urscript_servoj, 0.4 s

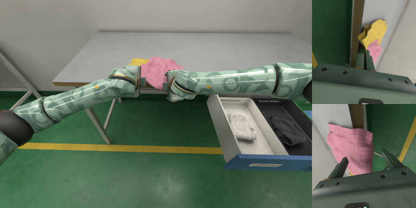R joints 111 25 -107 99 -162 68 157, 697 -57 138, 73 16 -66, -65 -10 -75, 95. L joints 85 26 -72 102 44 -88 2, 706 75 170, 82 -10 -56, 55 -7 83, 3. Torso joints 126. Base. Head 0 48. Camera 252 0 516, 67 0 -74, 0 -100 0
servoj([1.9370, 0.4318, -1.8634, 1.7200, -2.8278, 1.1937, 2.7487]) # right
rq_move(35) # right
servoj([1.4799, 0.4588, -1.2551, 1.7818, 0.7700, -1.5432, 0.0343]) # left
rq_move(247) # left
set_torso([0.126])
set_base([0.000, 0.000, 0.0000])
set_head([0.0002, 0.8390])

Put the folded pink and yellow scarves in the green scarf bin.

servoj([1.9203, 0.4080, -1.8400, 1.6260, -2.8016, 1.1416, 2.7090]) # right
rq_move(255) # left
